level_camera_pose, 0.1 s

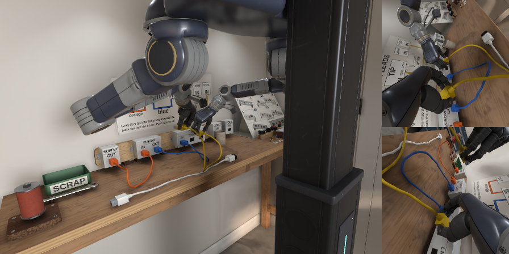R 32 262 1070, -28 89 35, -81 -2 -58, 26, tips 15 25 124, 24 65 126, 6 66 125, -10 42 56, -22 42 51. L -46 187 890, -39 88 26, -54 1 -84, 26, tips 15 -27 125, 24 -67 126, 6 -68 125, -10 -43 56, -22 -42 51. Base. Camera 1250, -1 21 98, 100 6 0
R508566518472589535419498442026t500500500i500500500m500500500r500500500l500500500 L489547473461588526446501416026t500500500i500500500m500500500r500500500l500500500 B500500500

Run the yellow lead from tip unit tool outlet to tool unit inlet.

R506574520473590535418498442010t502514497i499493498m500496499l501499500 L489547473461588526446501416011t501489498i499506499m500504499
